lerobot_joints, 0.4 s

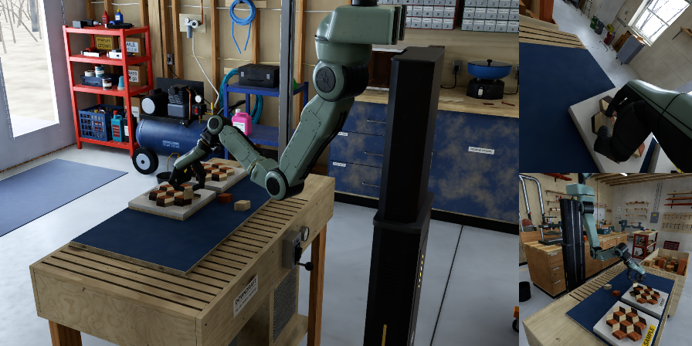R joints 24 24 92 28 -92 -44, 651 -133 90, -3 1 -100, 89 46 -3, 13, tips 23 33 129, 23 77 131, 8 54 76, -14 52 67. Torso joints 750. Base. Camera -304 1361 827, 39 -85 -36, -91 -41 0
{"j1.pos": 23.6, "j2.pos": 23.7, "j3.pos": 92.2, "j4.pos": 27.8, "j5.pos": -92.3, "j6.pos": -43.7, "grip.pos": 12, "thumb_x.pos": 22.6, "thumb_y.pos": 33.3, "thumb_z.pos": 129.3, "index_x.pos": 23.3, "index_y.pos": 77.3, "index_z.pos": 130.8, "middle_x.pos": 8.1, "middle_y.pos": 54.2, "middle_z.pos": 75.8, "ring_x.pos": -13.5, "ring_y.pos": 52.2, "ring_z.pos": 66.9, "t1.pos": 750.3, "forward.pos": 0.0, "left.pos": 0.0, "turn_left.pos": 0.0}

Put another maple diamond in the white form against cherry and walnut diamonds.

{"j1.pos": 23.7, "j2.pos": 24.5, "j3.pos": 90.1, "j4.pos": 29.0, "j5.pos": -91.6, "j6.pos": -45.8, "grip.pos": 0, "thumb_x.pos": 22.7, "thumb_y.pos": 40.3, "thumb_z.pos": 126.6, "index_x.pos": 24.4, "index_y.pos": 69.6, "index_z.pos": 127.6, "middle_x.pos": 8.1, "middle_y.pos": 53.8, "middle_z.pos": 76.0, "ring_x.pos": -13.5, "ring_y.pos": 52.2, "ring_z.pos": 66.8, "t1.pos": 750.3, "forward.pos": 0.0, "left.pos": 0.0, "turn_left.pos": 0.0}
